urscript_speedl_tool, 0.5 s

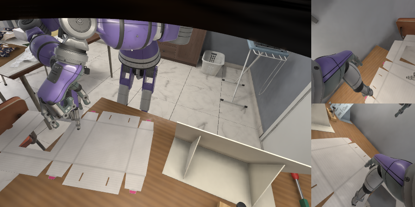R -280 514 463, 7 100 2, 25 0 -97, 72, tips 15 -12 123, 15 106 124, 6 43 75, -10 40 66. L -195 309 295, 15 99 8, 56 -15 82, 55, tips 15 1 124, 16 -94 125, 6 -44 74, -10 -40 66. Base. Camera 607, 6 66 75, 100 -10 0

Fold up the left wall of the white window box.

speedl(in_tool([-0.046, 0.074, 0.105, 0.00, 0.00, 0.00]), a=5) # right
rq_move(64) # right
set_thumb([0.000, 0.000, 0.000]) # right
set_index([0.000, 0.000, 0.000]) # right
set_middle([0.000, 0.000, 0.000]) # right
set_ring([0.000, 0.000, 0.000]) # right
speedl(in_tool([0.015, -0.040, 0.212, 0.00, -0.01, -0.01]), a=5) # left
rq_move(199) # left
set_thumb([0.000, -0.037, 0.000]) # left
set_index([0.000, 0.042, 0.000]) # left
set_middle([0.000, 0.000, 0.000]) # left
set_ring([0.000, 0.000, 0.000]) # left
set_base([0.000, 0.000, 0.000])
